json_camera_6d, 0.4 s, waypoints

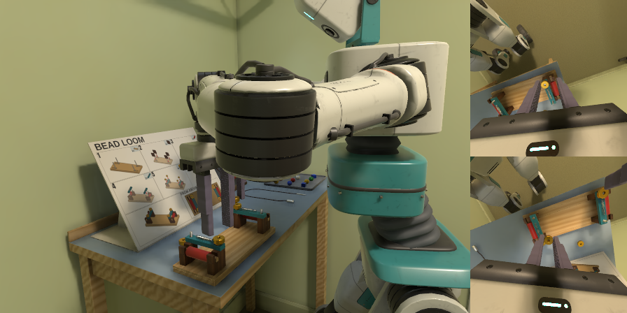R 0 100 790, 3 98 18, -86 12 -49, 24. L -34 132 597, 3 98 19, -70 16 -70, 43. Base. Camera 358, -4 -98 -18
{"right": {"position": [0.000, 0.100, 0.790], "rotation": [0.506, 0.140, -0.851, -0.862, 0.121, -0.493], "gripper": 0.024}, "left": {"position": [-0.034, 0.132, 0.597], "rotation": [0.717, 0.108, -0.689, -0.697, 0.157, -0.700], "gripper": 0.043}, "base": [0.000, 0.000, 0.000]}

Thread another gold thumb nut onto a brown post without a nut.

{"right": {"position": [0.025, 0.100, 0.785], "rotation": [0.961, 0.013, -0.277, -0.275, 0.184, -0.944], "gripper": 0.000}, "left": {"position": [-0.034, 0.132, 0.597], "rotation": [0.717, 0.108, -0.689, -0.697, 0.157, -0.700], "gripper": 0.043}, "base": [0.000, 0.000, 0.000]}
